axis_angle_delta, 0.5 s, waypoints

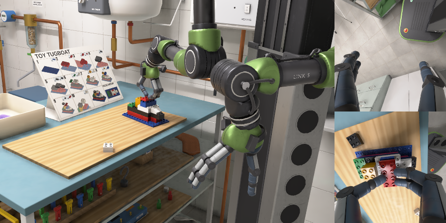R 138 -530 111, 0 0 -100, -50 87 0, 14, tips 0 -17 129, 12 15 131, -12 15 131. L 148 222 140, 28 0 -96, -96 0 -28, 126, tips 0 75 145, 12 -74 147, -12 -74 147. Base. Camera 470 819 529, -28 -90 -32, -96 28 5

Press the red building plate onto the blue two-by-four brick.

right position: 0.1 0.0 -1.1; rotation: -0.88 -0.46 -0.08 0.1; gripper: 0.0; thumb: 0.0 1.0 -0.5; index: 0.0 -0.7 -0.3; middle: 0.0 -0.8 -0.4
left position: 0.0 0.0 0.0
base: 0.0 0.0 0.0
